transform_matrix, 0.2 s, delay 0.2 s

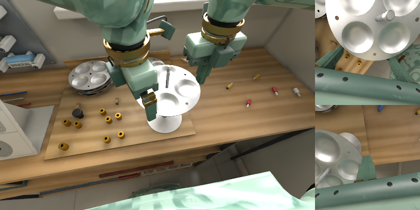R 408 -171 183, 0 -1 -100, 9 -100 1, 0. L 375 -2 183, 1 -2 -100, -95 -32 0, 110. Base. Camera 179 -12 439, 54 -9 -84, -17 -99 0
right matrix: 0.996 0.092 0.003 0.408 0.092 -0.996 -0.011 -0.171 0.002 0.011 -1.000 0.183; gripper: 0.000
left matrix: 0.325 -0.946 0.011 0.375 -0.945 -0.325 -0.025 -0.002 0.027 -0.002 -1.000 0.183; gripper: 0.110
base: 0.000 0.000 0.000

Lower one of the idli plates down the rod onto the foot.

right matrix: 0.999 -0.037 0.006 0.396 -0.037 -0.999 0.007 -0.166 0.006 -0.007 -1.000 0.090
left matrix: 0.197 -0.980 0.012 0.384 -0.979 -0.197 -0.043 -0.004 0.045 -0.004 -0.999 0.091
